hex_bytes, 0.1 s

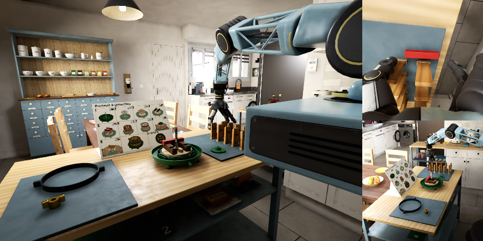R 251 277 1212, 0 100 0, 83 0 56, 129, tips 0 -77 176, 30 125 157, 0 75 178, -30 124 158. Camera 360, 0 19 98, 100 2 0

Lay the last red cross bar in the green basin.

80480782480080080026A800800800800800800800800800800800800
